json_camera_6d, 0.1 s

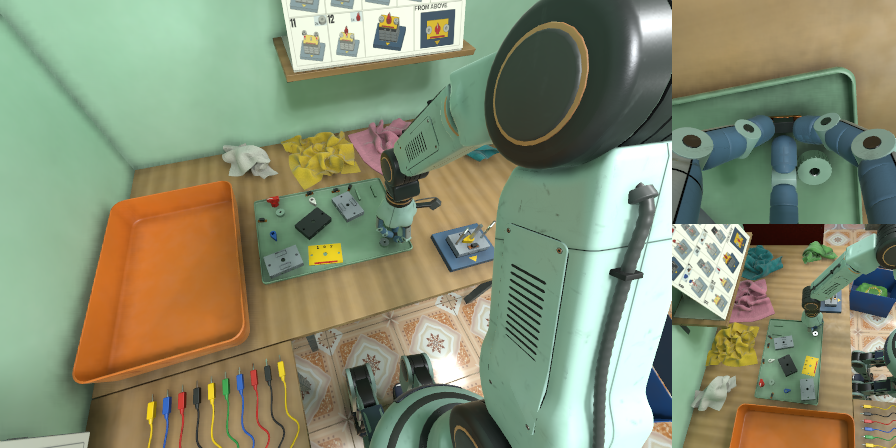R 154 26 723, 9 56 82, -45 76 -47, 9, tips 0 -16 147, 13 8 146, -5 3 146. Base. Camera 633, 0 -56 -83
{"arm": {"position": [0.154, 0.026, 0.723], "rotation": [0.891, 0.325, -0.317, -0.446, 0.759, -0.474], "gripper": 0.009, "thumb": [0.000, -0.016, 0.147], "index": [0.013, 0.008, 0.146], "middle": [-0.005, 0.003, 0.146]}, "base": [0.000, 0.000, 0.000]}

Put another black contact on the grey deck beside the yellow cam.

{"arm": {"position": [0.154, 0.026, 0.723], "rotation": [0.891, 0.325, -0.317, -0.446, 0.759, -0.474], "gripper": 0.006, "thumb": [0.000, -0.015, 0.146], "index": [0.012, 0.007, 0.146], "middle": [-0.006, 0.003, 0.146]}, "base": [0.000, 0.000, 0.000]}
